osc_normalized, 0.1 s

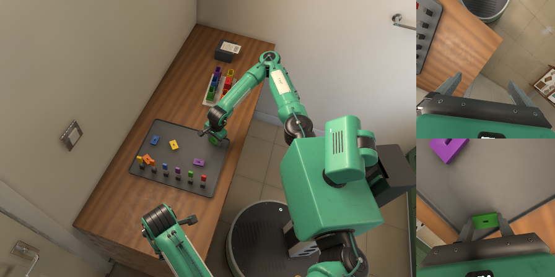R 373 -415 837, -1 1 -100, 66 -75 -1, 51. L 617 117 1092, 0 0 -100, 0 100 0, 110. Base. Camera 558 349 2052, -11 -54 -84, -99 11 6

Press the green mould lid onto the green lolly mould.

[0.001, -0.001, 0.081, 0.000, 0.000, 0.000, 0.26, 0.000, 0.000, 0.000, 0.000, 0.000, 0.000, -1.00, 0.000, 0.000, 0.000]
